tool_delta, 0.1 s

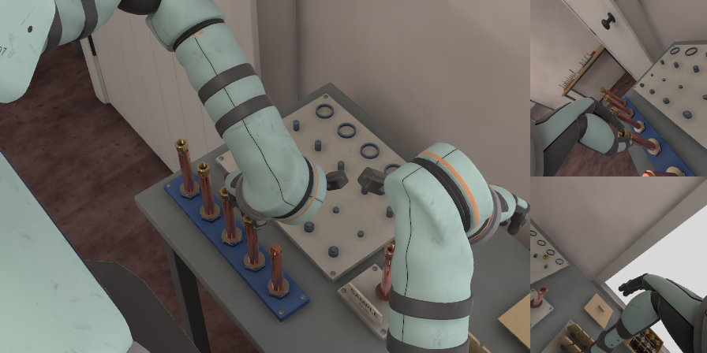R 190 730 488, 0 100 0, 80 0 60, 81, tips 13 -10 103, 18 89 104, 3 90 105. L -58 883 643, 0 100 0, 60 0 -80, 5, tips 13 -27 104, 13 -52 105, 5 -38 53. Base. Camera 998, -3 78 63, 100 4 0

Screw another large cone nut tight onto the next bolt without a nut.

R500500500500500500500t500500500 L500500500500500499495t500494498i501505498m500500501 B500500500
